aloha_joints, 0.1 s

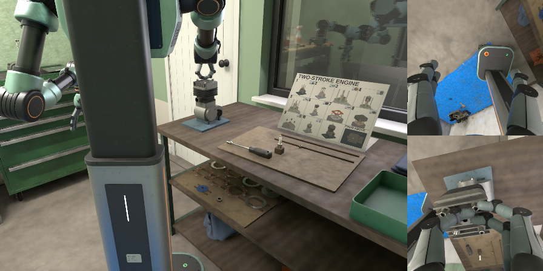R joints 49 -2 57 -2 -105 56, 669 -228 238, 0 0 -100, 58 -82 0, 0, tips 0 -9 129, 12 12 132, -12 -1 127. L joints -29 12 134 11 -103 99, 276 254 132, 0 0 -100, 0 -100 0, 126, tips 0 75 145, 12 -74 147, -12 -74 147. Torso joints 836. Base. Camera -784 -250 540, 92 3 -40, 2 -100 -2
[-0.510, 0.210, 2.338, 0.196, -1.794, 1.721, 1.00, 0.000, 0.075, 0.145, 0.012, -0.074, 0.147, -0.012, -0.074, 0.147, 0.862, -0.037, 1.001, -0.033, -1.841, 0.972, 0.00, 0.000, -0.009, 0.129, 0.012, 0.012, 0.132, -0.012, -0.001, 0.127, 0.836, 0.000, 0.000, 0.000]

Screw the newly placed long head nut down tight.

[-0.507, 0.207, 2.337, 0.195, -1.797, 1.719, 1.00, 0.000, 0.075, 0.145, 0.012, -0.074, 0.147, -0.012, -0.074, 0.147, 0.868, -0.042, 0.993, -0.035, -1.835, 1.477, 0.00, 0.000, 0.008, 0.116, 0.012, -0.009, 0.119, -0.012, -0.007, 0.122, 0.836, 0.000, 0.000, 0.000]
